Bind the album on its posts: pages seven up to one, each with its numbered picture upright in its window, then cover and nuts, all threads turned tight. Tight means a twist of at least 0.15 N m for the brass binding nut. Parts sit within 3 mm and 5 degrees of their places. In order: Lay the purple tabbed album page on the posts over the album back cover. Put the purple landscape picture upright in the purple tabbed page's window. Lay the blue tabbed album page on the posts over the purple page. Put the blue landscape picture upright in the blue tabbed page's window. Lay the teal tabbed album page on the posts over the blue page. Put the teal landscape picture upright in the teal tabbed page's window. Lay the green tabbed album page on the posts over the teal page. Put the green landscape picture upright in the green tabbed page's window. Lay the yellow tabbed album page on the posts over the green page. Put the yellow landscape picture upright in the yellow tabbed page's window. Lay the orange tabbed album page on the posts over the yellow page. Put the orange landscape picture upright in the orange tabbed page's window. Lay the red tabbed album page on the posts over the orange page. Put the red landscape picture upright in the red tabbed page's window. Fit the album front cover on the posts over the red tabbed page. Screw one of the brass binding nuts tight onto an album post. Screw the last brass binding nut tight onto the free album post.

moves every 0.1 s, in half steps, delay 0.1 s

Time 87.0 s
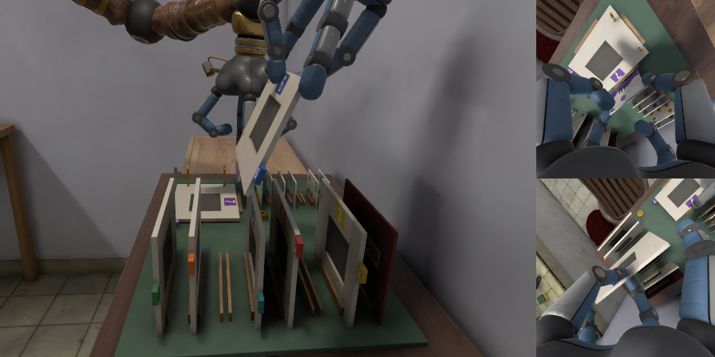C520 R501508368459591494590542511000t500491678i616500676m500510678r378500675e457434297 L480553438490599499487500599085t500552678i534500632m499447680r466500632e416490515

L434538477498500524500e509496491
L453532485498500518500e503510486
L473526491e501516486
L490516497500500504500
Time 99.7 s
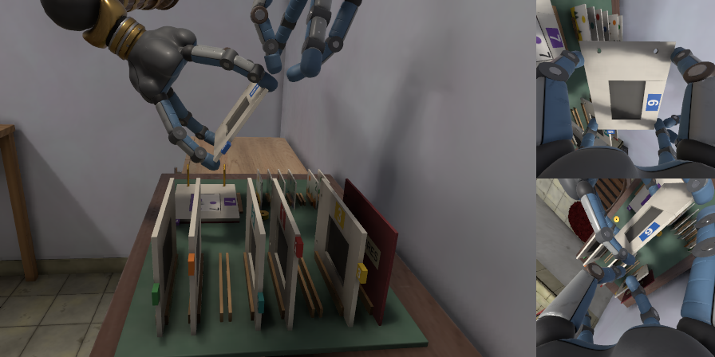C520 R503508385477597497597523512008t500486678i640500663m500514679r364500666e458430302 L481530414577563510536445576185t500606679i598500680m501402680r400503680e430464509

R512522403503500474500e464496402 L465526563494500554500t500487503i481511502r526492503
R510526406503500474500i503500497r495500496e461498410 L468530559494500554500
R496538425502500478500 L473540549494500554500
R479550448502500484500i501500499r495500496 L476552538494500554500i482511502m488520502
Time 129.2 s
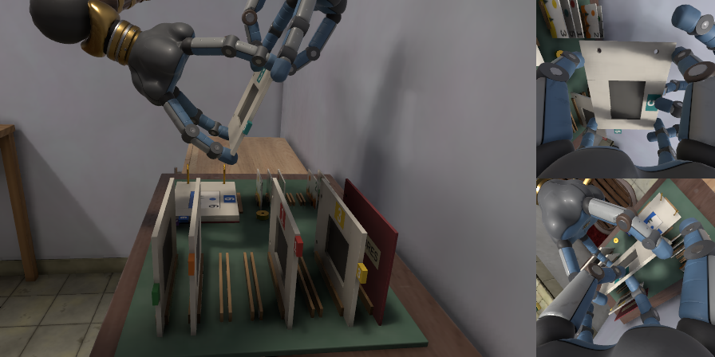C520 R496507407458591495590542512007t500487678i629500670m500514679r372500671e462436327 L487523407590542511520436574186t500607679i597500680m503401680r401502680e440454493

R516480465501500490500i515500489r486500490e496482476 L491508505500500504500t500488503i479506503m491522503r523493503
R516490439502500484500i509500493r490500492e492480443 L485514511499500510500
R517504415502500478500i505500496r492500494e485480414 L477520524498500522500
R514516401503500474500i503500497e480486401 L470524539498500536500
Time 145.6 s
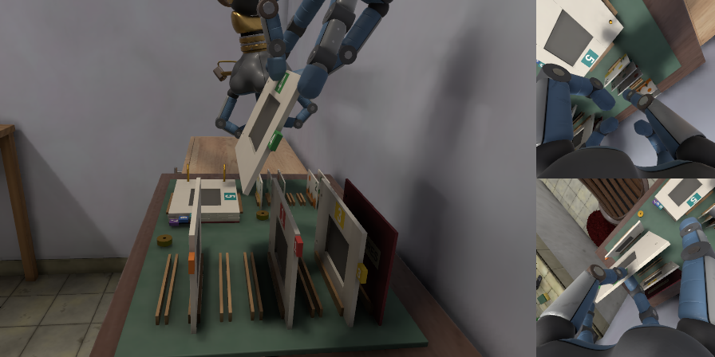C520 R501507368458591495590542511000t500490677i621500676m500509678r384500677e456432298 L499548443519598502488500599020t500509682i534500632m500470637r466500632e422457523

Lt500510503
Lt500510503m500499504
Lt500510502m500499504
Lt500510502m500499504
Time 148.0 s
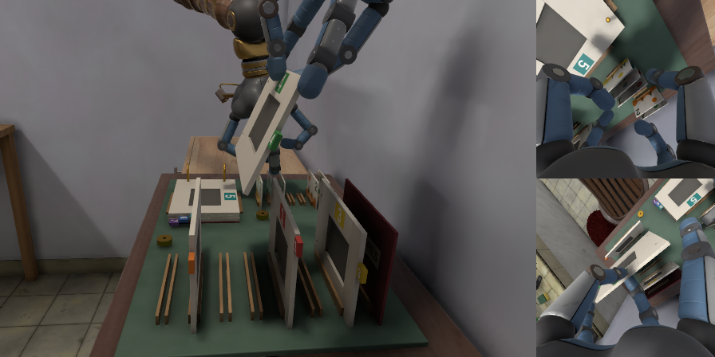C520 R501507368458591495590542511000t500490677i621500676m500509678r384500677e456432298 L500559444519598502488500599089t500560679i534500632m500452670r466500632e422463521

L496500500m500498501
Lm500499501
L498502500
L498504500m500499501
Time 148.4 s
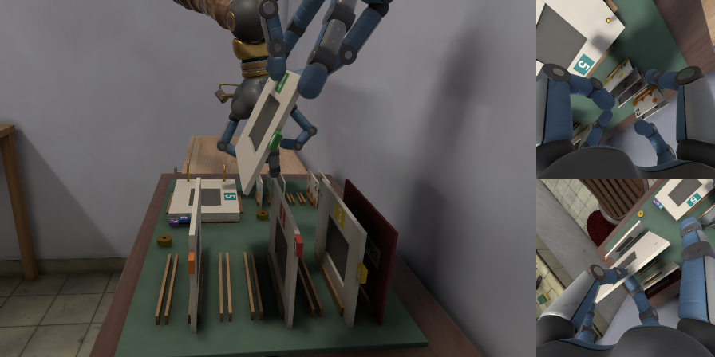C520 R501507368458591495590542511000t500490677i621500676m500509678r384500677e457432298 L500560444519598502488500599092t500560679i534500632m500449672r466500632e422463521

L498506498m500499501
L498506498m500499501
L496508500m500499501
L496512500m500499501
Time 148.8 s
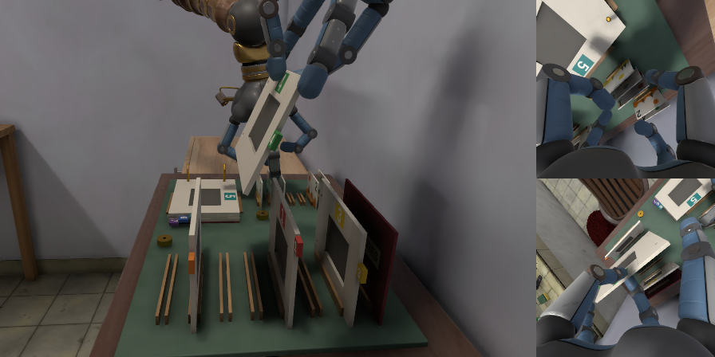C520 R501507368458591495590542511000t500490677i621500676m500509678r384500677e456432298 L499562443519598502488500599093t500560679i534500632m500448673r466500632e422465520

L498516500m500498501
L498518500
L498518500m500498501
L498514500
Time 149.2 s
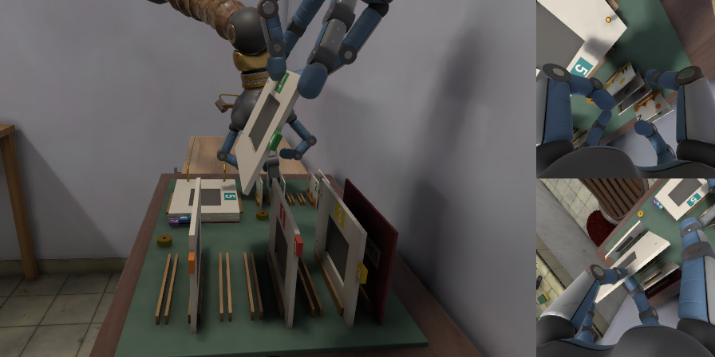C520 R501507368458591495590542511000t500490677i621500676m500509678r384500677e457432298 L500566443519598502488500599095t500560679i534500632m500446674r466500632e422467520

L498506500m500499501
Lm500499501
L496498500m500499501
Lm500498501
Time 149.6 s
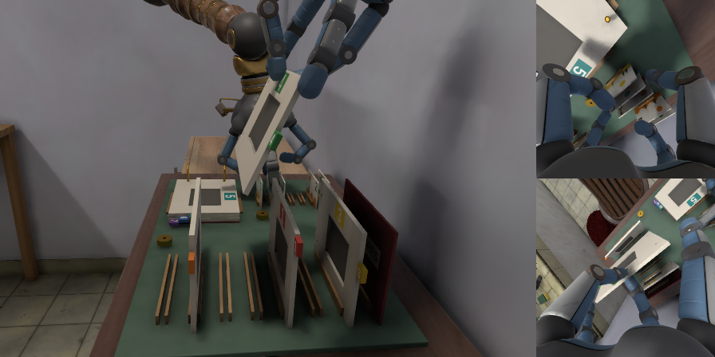C520 R501507368458591495590542511000t500490677i621500676m500509678r384500677e457432298 L500567443519598502488500599097t500560679i534500632m500444675r466500632e422468520

Lt500497500m500502501
Lt500493500
Lm500502501
Lt500495500m500502501
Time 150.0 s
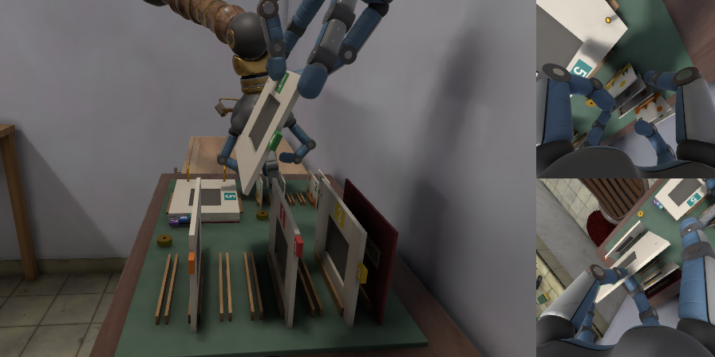C520 R501507368458591495590542511000t500490677i621500676m500509678r384500677e456432298 L499567443519598502488500599089t500554679i534500632m500446676r466500632e422468520

Lm500502501
Lm500502501
Lt500500499m500502501
hold
Lt500499499m499502501
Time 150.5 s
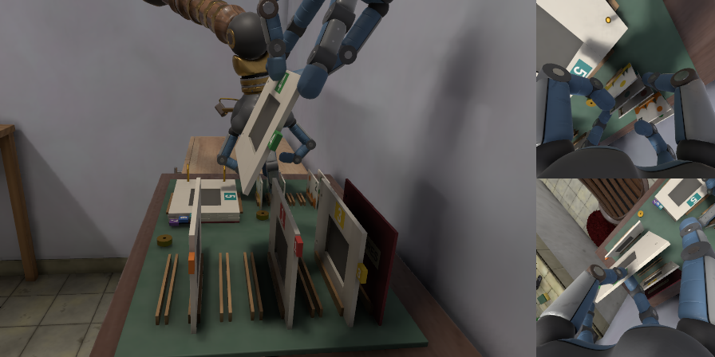C520 R501507368458591495590542511000t500490677i621500676m500509678r384500677e457432298 L499567443519598502488500599087t500553679i534500632m500447678r466500632e422468520

Lm499502501
Lt500498499
Lt500497500m500502501
hold
Lt500497501
L498496500t500498501
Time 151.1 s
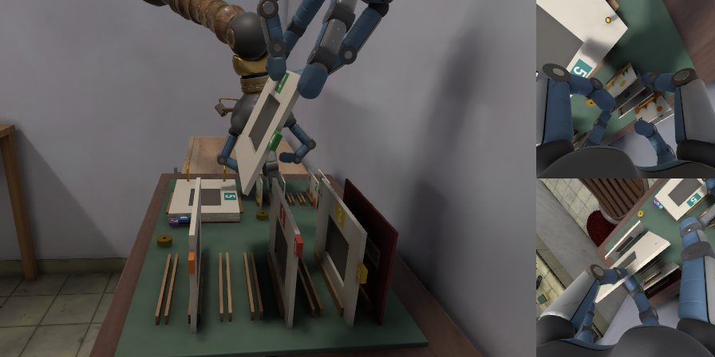C520 R501507368458591495590542511000t500490677i621500676m500509678r384500677e456432298 L499567443519598502488501599086t500552679i534500632m499447680r466500632e422468520

L498490500
L498472500e509480495
L498452500
R496498500 L494436499502500502500
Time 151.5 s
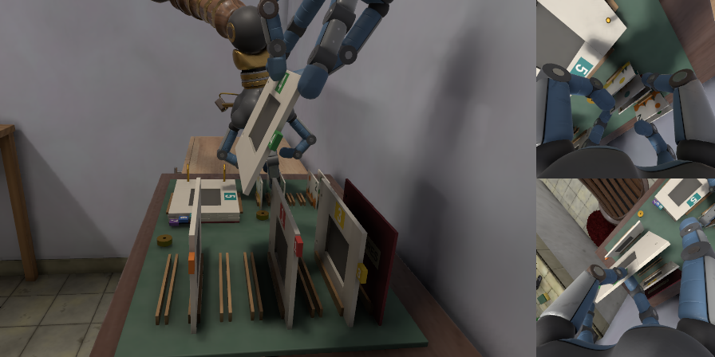C520 R501507368458591495590542511000t500490677i621500676m500509678r384500677e457432298 L500561443519598502488500599086t500552680i534500632m499447680r466500632e422464520

L488430499501500506500
L474438495499500514500
L456462494498500524500
Rt500521486m500473481 L441488488497500530500e512498485
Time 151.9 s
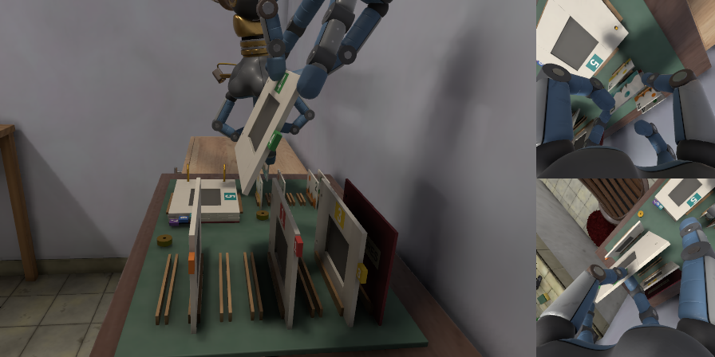C520 R501507368458591495590542511000t500490677i621500676m500509678r384500677e457432298 L494549442509600501488500599086t500552680i534500632m499447680r466500632e423458521

L428508480497500532500e510512485
L418520473497500534500e508524485
L415526469497500532500e508530483
L424528474497498528500
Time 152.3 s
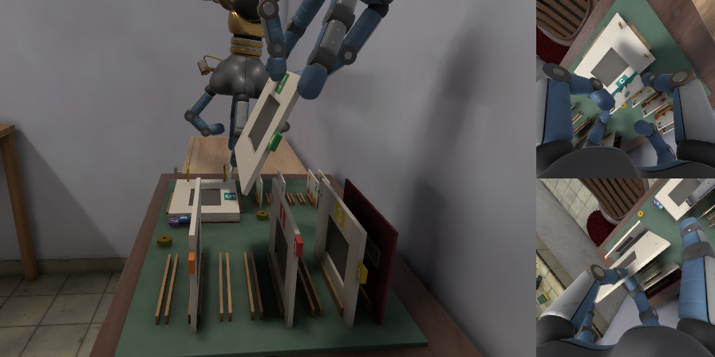C520 R501507368458591495590542511000t500490677i621500676m500509678r384500677e457432298 L476552437486599498488500599086t500552680i534500632m500447680r466500632e424461519

L440528480498498522500
L461526488499500514500
L481522494
L492514497
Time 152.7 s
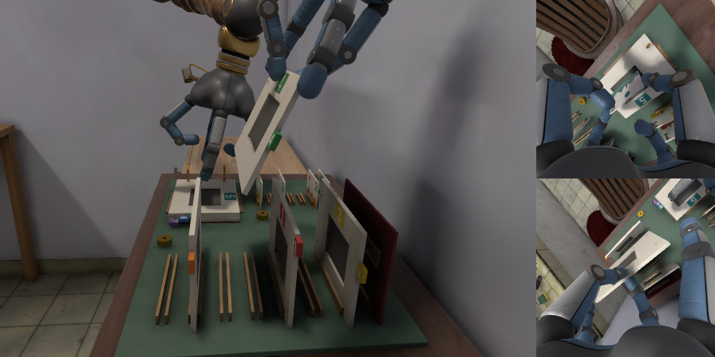C520 R501507368458591495590542511000t500490677i621500676m500509678r384500677e457432298 L467558433475597497487500599086t500552680i534500632m499447680r465500632e424467518

L498504500498500502500
L498500500
L498500500500500500500
hold
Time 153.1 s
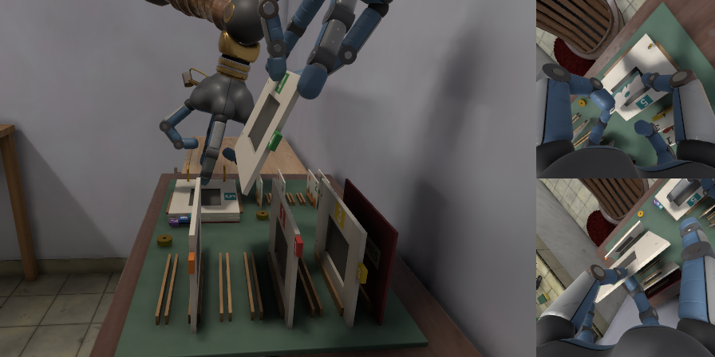C520 R501507368458591495590542511000t500490677i621500676m500509678r384500677e457432298 L467559433474596496487501599086t500552680i534500632m499447680r465500632e424468518

L498498500
hold
hold
L498504502496500504500
L496508504491500507500
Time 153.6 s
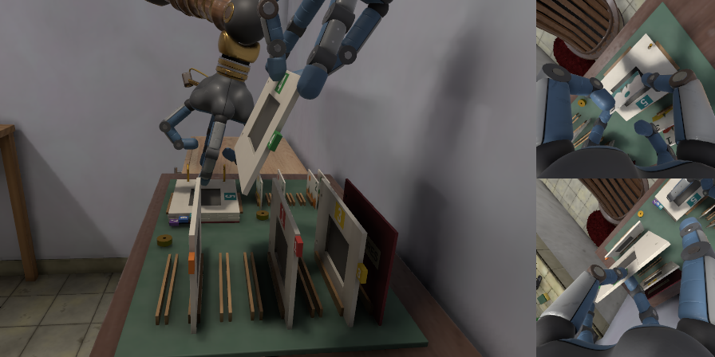C520 R501507368458591495590542511000t500490677i621500676m500509678r384500677e456432298 L467559433474596496487501599086t500552680i534500632m500447680r466500632e423469518

L495512506491500507500
L497514506493502505500e498514496
L498510504496502504500e500508496
L498504502
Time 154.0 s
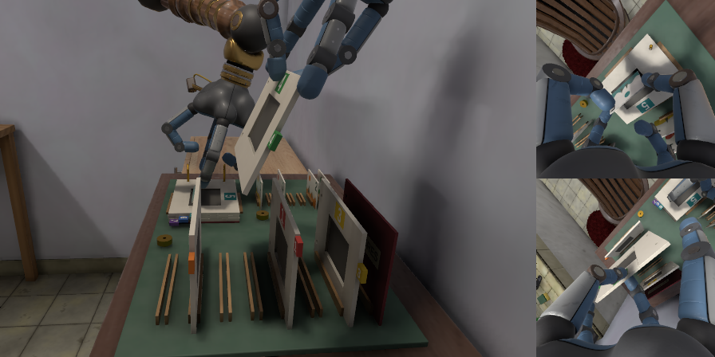C520 R501507368458591495590542511000t500490677i621500676m500509678r384500677e457432298 L467562434469595490488506599086t500552680i534500632m499447680r465500632e422471519

L498504500503498494500
L500504498507498489500
L504506498509500487500
L506510497508500485500
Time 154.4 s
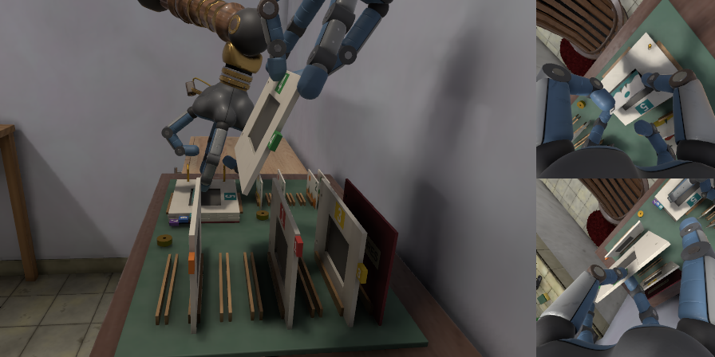C520 R501507368458591495590542511000t500490677i621500676m500509678r384500677e457432298 L467563434474596493487504599086t500551680i534500632m499446680r466500632e422470518

L506516497506500483500
L504518500504500480500
L502518500502500480500
L500518500502500482500e498498504
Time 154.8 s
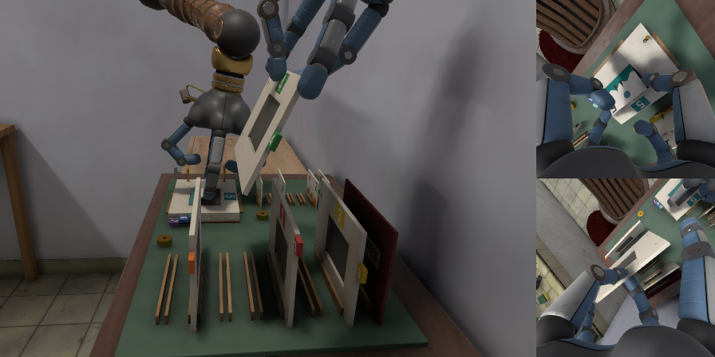C520 R501507368458591495590542511000t500490677i621500676m500509678r384500677e457432298 L470567434487599497488501599086t500551680i534500632m499447680r465500632e421471520

L500514500501500488500
L500506500501500492500
L498502500
hold
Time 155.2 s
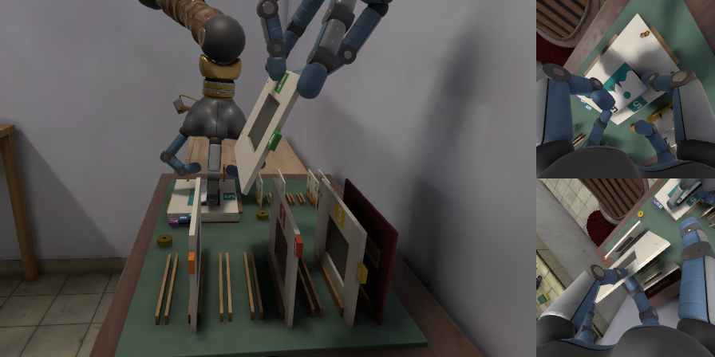C520 R501507368458591495590542511000t500490677i621500676m500509678r384500677e457432298 L470570434495600498488501599086t500551680i534500632m499447680r465500632e421470520

hold
Lt500505500m500495500
hold
Lt500504499m500495501
Lt500504499m500496500
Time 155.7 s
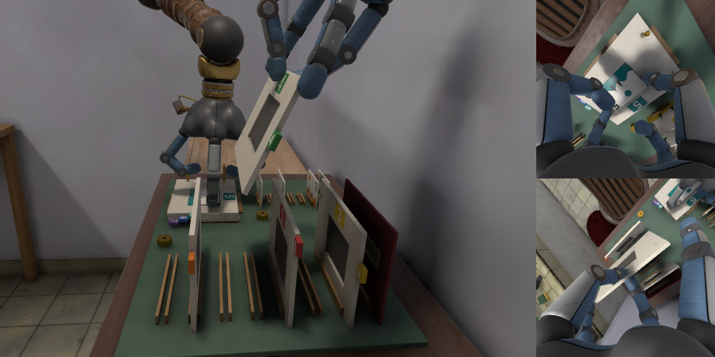C520 R501507368458591495590542511000t500490677i621500676m500509678r384500677e457432298 L470570434495600498488501599094t500556680i534500632m499443680r465500632e421470521

Lt500502499m500498499
Lt500501500m501498499
Lt500499500m501498499
Lm500497499
Lm500497499
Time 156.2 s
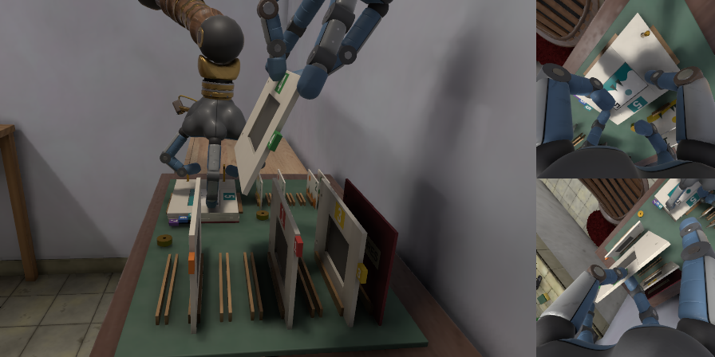C520 R501507368458591495590542511000t500490677i621500676m500509678r384500677e457432298 L470570434495600498488501599099t500558679i534500632m500439680r465500632e421470521

Lm500497500
Lm500497500
Lm500498500
hold
L498490500500502498500
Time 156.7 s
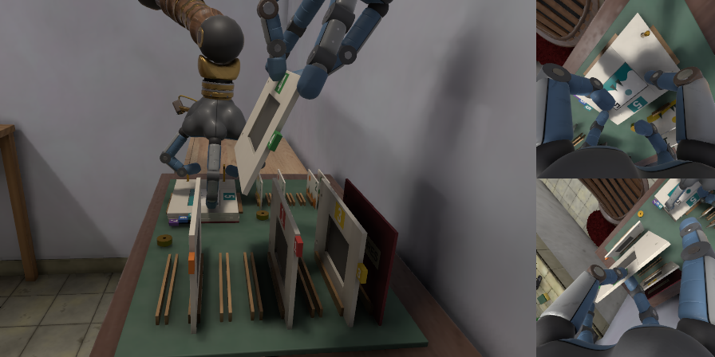C520 R501507368458591495590542511000t500490677i621500676m500509678r384500677e457432298 L470570434495600498488501599103t500557679i534500632m500435679r465500632e421470521

L498480500500504496500
L496468500503510490500
L494460499504518480500
L488456497507528469500
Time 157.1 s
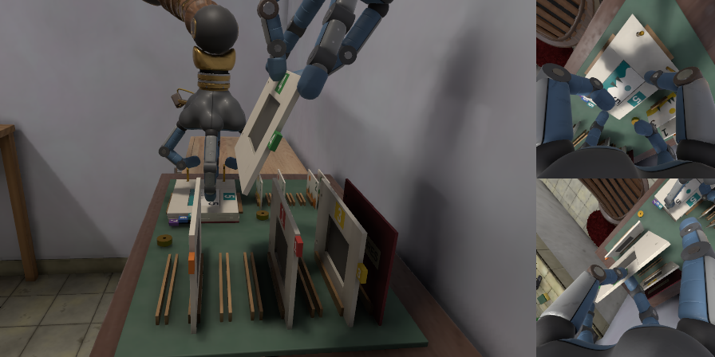C520 R501507368458591495590542511000t500490677i621500676m500509678r384500677e457432298 L470564434503600500496500600103t500557679i534500632m500435679r465500632e420466523

L481458492512536461500
L466464482516540457500
L454472475519540456500
L447476470521536454500
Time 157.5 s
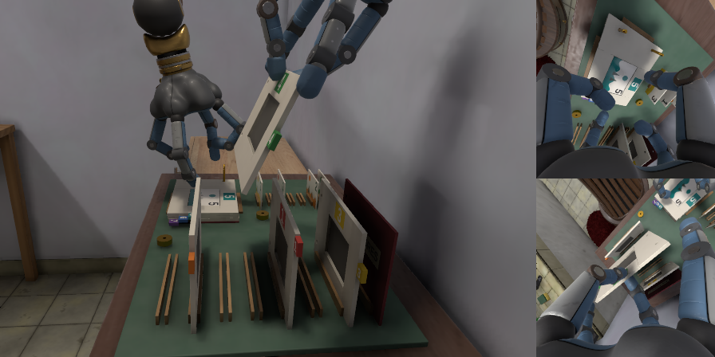C520 R501507368458591495590542511000t500490677i621500676m500509678r384500677e457432298 L465556431535593506523485596103t500557679i534500632m500435679r465500632e421458524

L445480470521532456500
L455484473516526465500
L466488480510518477500e524500464
L481494490507510489500
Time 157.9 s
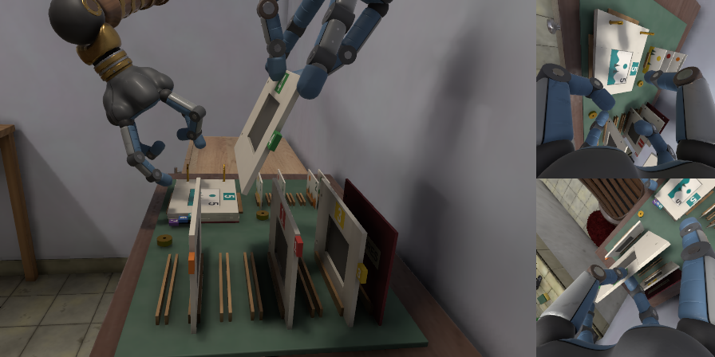C520 R501507368458591495590542511000t500490677i621500676m500509678r384500677e457432298 L456552425560580507535466587103t500557679i534500632m500435679r465500632e427458516

L492498497
L498500502500500498500
hold
hold
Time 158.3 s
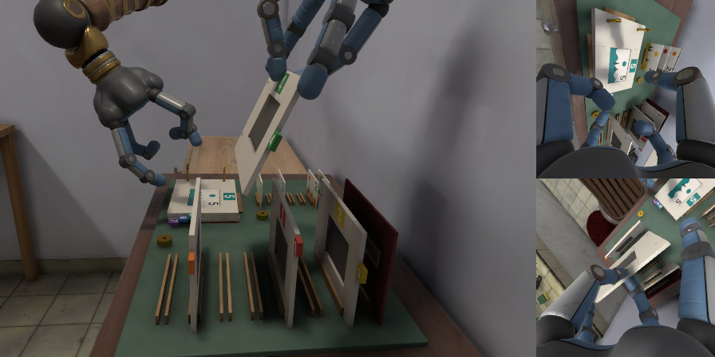C520 R501507368458591495590542511000t500490677i621500676m500509678r384500677e457432298 L456552425562578507536464586103t500557679i534500632m500435679r465500632e428458515

hold
Lt500504501i502500505m500496500r498500505
Lt500525502i519500526m500478501r481500526
Lt500551496i559500540m500452495r441500540
Lt500565484i584500527m500441487r416500527
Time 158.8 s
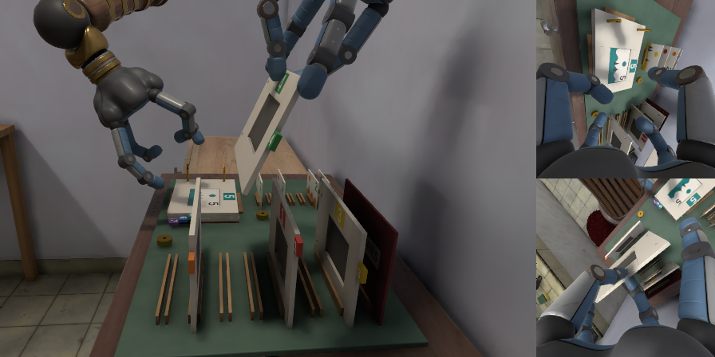C520 R501507368458591495590542511000t500490677i621500676m500509678r384500677e457432298 L456552425561579508536464586152t500584681i555500661m500413680r445500661e428458515

Lt500552478i582500501m500449481r418500501
hold
Lt500512492i522500490m500487492r478500490
hold
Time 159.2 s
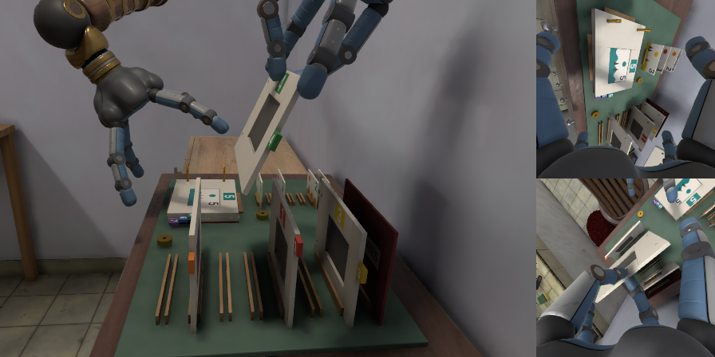C520 R501507368458591495590542511000t500490677i621500676m500509678r384500677e457432298 L456552425561579508536464586196t500628667i635500663m500363662r365500663e428458515

hold
L501484492502502498500t500495504i499500501m500501501r501500501
L504468482503502494500t500483513i492500504m500508504r508500504
R498498504 L507444471505504490500i487500508m500513508r513500508
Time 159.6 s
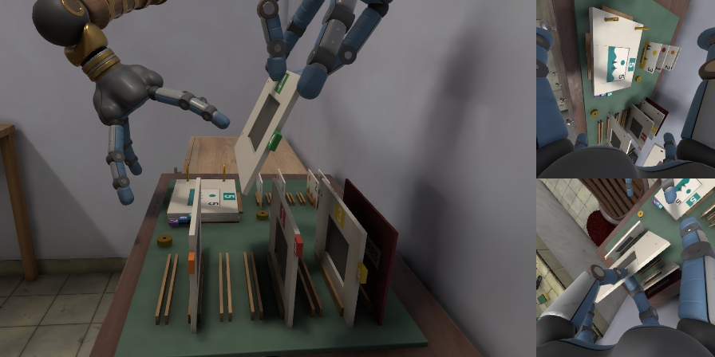C520 R501507368458591495590542511000t500490677i621500676m500509678r384500677e457432298 L457548423563577508536462585196t500630666i635500664m500364663r365500664e429457513

R497498510 L512426461507506487500t500488508i488500507m500512507r512500507
R493498529 L515414455510506485500t500499501i490500507m500510507r510500507e534454447
R488500555 L515410451510506483500t500501500m500508505e534450439
R485502583 L517408451510508483500t500499501i495500504m500507505r505500504
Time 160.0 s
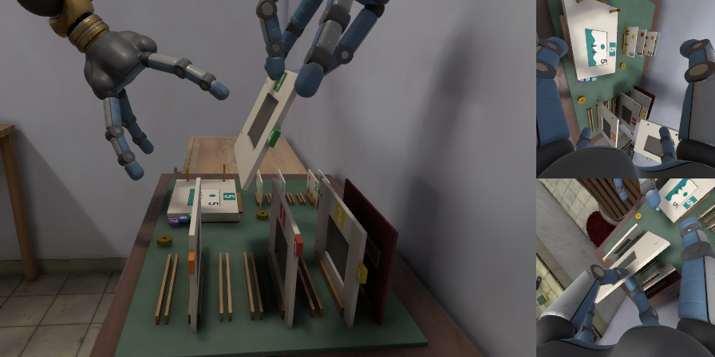C520 R500508374458591495590542511000t500490677i620500676m500509678r384500677e458433302 L460530414571570509535453581196t500621672i621500672m500378672r379500672e436447502

R484502599502500502500e522516579 L519414456510508483500t500499500i498500501m500502501r502500501
R483502607e519514584 L528434465508506479500t500493502i487500505m500513505r513500505
R483502603e517516586 L541462474507504475500t500499501i498500501m500502501r502500501
R483500589500500500500e512514578 L554496485505502472500t500496502i492500504m500509504r508500504
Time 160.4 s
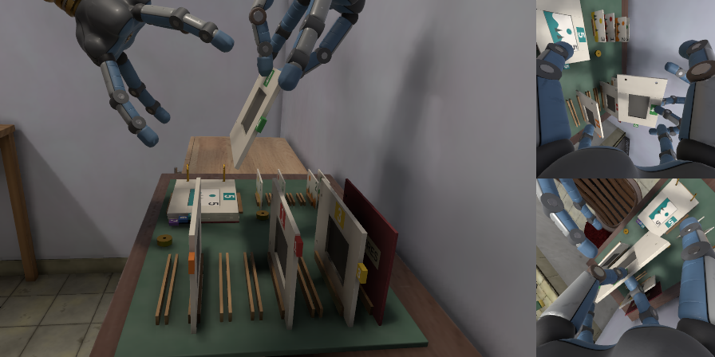C520 R497509397457590495589544511000t500490677i620500676m500509678r384500677e462435319 L468516406581558510531442576196t500616674i613500676m500387676r387500676e441439490

R487500569e509510567 L563520494503500470500t500490504i483500506m500517506r517500506
R492500541502500500500 L562528502502500476500t500501499i504500498m500496498r496500498
R494498519 L556528504502500484500t500505498
L544522505
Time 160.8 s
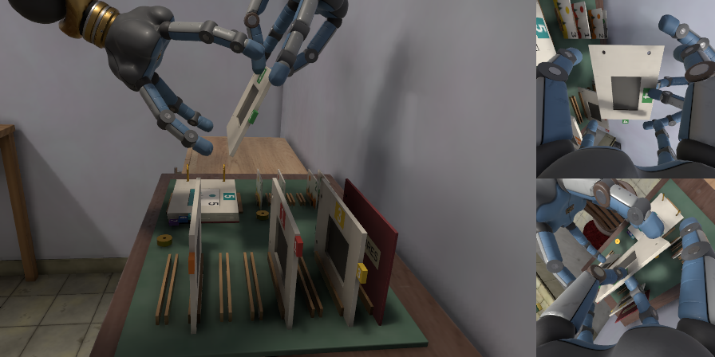C520 R495509407456590495589544512000t500490677i620500676m500509678r384500677e462436327 L482520406590543512521436574196t500616675i613500676m500387676r387500676e443442486

R496498500 L530518503m500495498e498504504
L516510504e499498506
L506502501
hold
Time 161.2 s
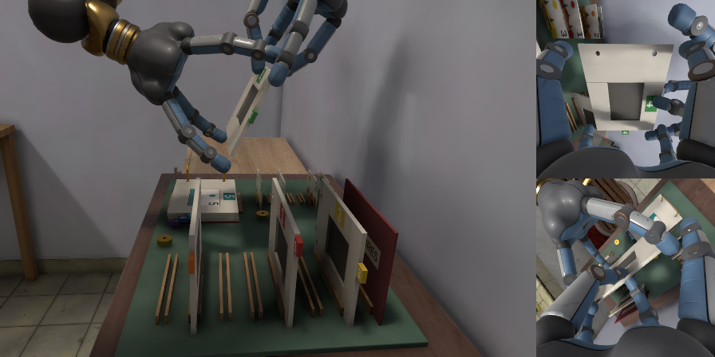C520 R495508407456590495589544512000t500490677i620500676m500509678r384500677e462435327 L487522406590542512520436574196t500618674i618500674m500382674r382500674e443442486

hold
hold
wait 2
Lt500494504i495500503m500506503r505500503
L496498500t500488505i490500505m500511505r510500505
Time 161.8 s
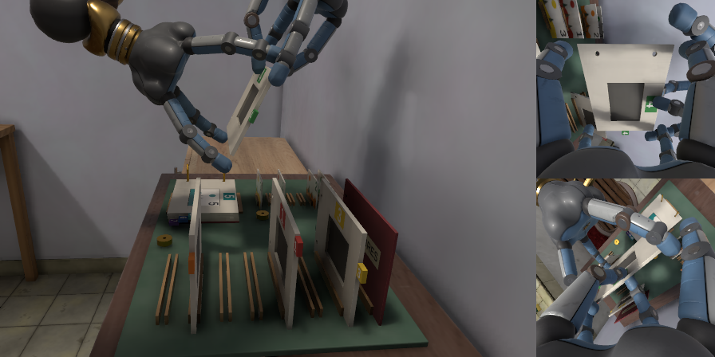C520 R495509407456590495589544512000t500490677i620500676m500509678r384500677e462436327 L487523406590542512520436574196t500618674i618500674m500383674r382500674e442442486

L496498500500502502500t500488504i489500504m500512504r511500504
Lt500492501i489500502m500510502r511500502
Li490500501m500510501r510500501
Lt500498500i488500500m500512500r512500500
